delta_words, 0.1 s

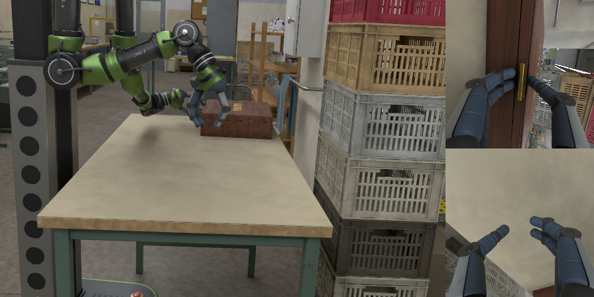R -28 254 1293, 0 100 0, -91 0 43, 34, tips 0 -26 145, 12 25 147, -12 25 146. L -81 351 2105, 90 34 28, 35 -93 -2, 19, tips 0 21 146, 12 -16 146, -12 -15 147. Base. Camera 1286, 1 25 97, 100 -5 0

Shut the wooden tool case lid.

R right 0 open 1t500500500i500500500m500500500 L right 1 up 1 tipaway 0 close 15t500493498i500500500m500500500 B500500500
